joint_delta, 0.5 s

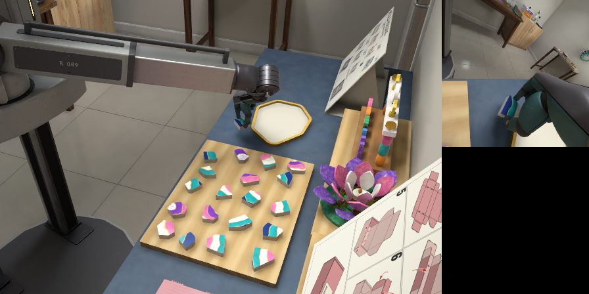R joints -39 79 244 35 -93 -111, 496 496 871, -1 -1 -100, -85 53 0, 15, tips 15 23 122, 14 72 123, 7 32 71, -8 28 64, -17 31 56. Torso joints 709. Base. Camera 1086 -518 1682, -43 65 -62, 83 55 0

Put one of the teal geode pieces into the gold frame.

R459488513536732776486t501516496i502484497m500500501r500500500l500500501
